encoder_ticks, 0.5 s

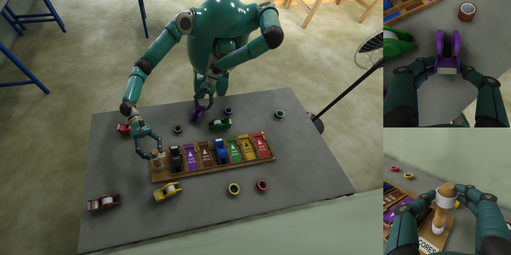R joints 44 59 -7 59 113 -39 16, 700 -477 182, 90 38 -22, 43 -87 25, 37, tips 0 -30 146, 12 22 146, -12 26 147. L joints 119 9 -110 105 -141 52 24, 395 -194 41, 53 -42 -74, -62 -78 0, 38, tips 0 28 145, 12 -28 146, -12 -28 146. Torso joints 471. Base. Camera 997 -389 879, -49 12 -87, 19 98 3
2550,2718,1968,2719,3330,1606,2232,37,0,-30,146,12,22,146,-12,26,147,3404,2148,792,3240,448,2644,2317,38,0,28,145,12,-28,146,-12,-28,146,471,0,0,2048

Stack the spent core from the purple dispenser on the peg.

2619,2704,1822,2604,3258,1565,2277,35,0,-28,145,12,24,147,-12,25,147,3398,2146,790,3236,447,2640,2317,24,0,3,136,12,-8,140,-12,-8,140,472,0,0,2048
